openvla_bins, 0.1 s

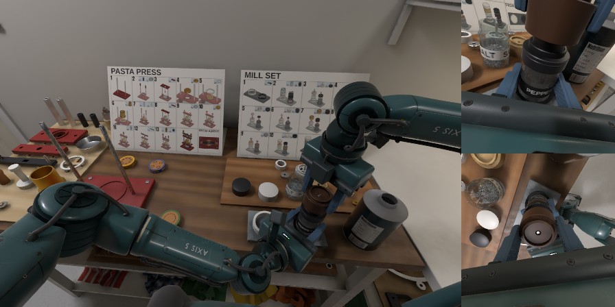R 188 92 436, 0 77 64, 54 54 -65, 55. L 189 159 492, 75 -27 60, 65 49 -59, 51. Base. Camera 493, 0 -77 -64

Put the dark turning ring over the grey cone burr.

128 128 128 128 128 128 105 128 128 128 128 128 128 95 128 128 128
